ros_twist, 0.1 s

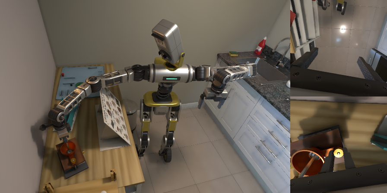R 408 -652 124, 0 0 -100, -90 -43 0, 24. L 365 172 343, 0 0 -100, 0 100 0, 110. Base. Camera 1078 -326 1047, -74 13 -66, 9 99 8

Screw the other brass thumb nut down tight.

right_twist: {linear: {x: -0.006, y: -0.005, z: -0.001}, angular: {x: 0.05, y: 0.03, z: -2.11}}
right_gripper: {position: 0.021}
left_twist: {linear: {x: 0.000, y: 0.000, z: 0.000}, angular: {x: 0.00, y: 0.00, z: 0.00}}
left_gripper: {position: 0.110}
cmd_vel: {linear: {x: 0.000, y: 0.000}, angular: {z: 0.00}}
